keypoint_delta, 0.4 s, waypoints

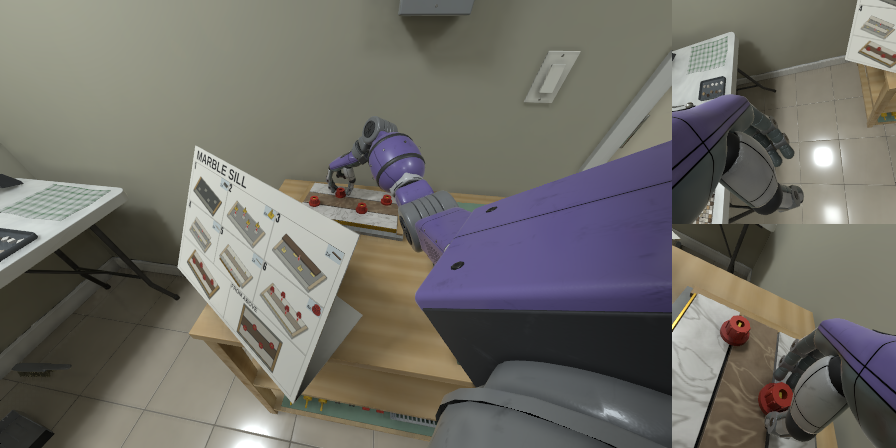R 17 409 634, 1 100 0, -87 1 49, 34, tips 14 23 124, 24 72 125, 6 72 125, -10 40 65. L -538 23 1, 14 91 -40, 30 -42 -86, 30, tips 15 -24 125, 23 -69 125, 6 -69 125, -10 -40 66. Base. Head -49 41. Camera 458, 0 66 75, 100 0 0

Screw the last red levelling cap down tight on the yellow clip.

R501499499498500512497499489t500500500i500500500m500500500r500500501 L500500500499502504501498496t500500500m500500501r500500500 B500500500 E501500
